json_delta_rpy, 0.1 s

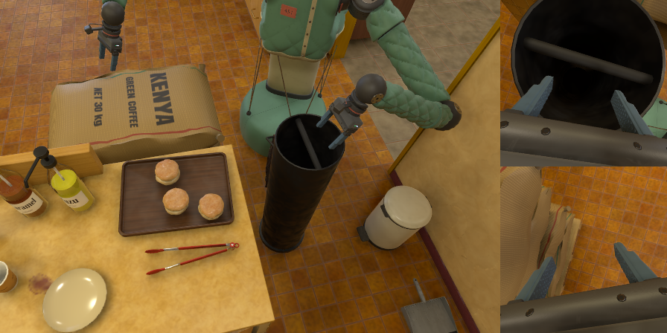R 447 -744 721, 35 -24 -91, -57 -82 0, 85. L 670 194 837, 26 -39 -88, -84 -55 0, 85. Camera 1423 85 1744, -52 -10 -85, -25 97 4

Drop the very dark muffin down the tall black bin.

{"left": {"position": {"x": -0.9, "y": 4.0, "z": 17.0}}}
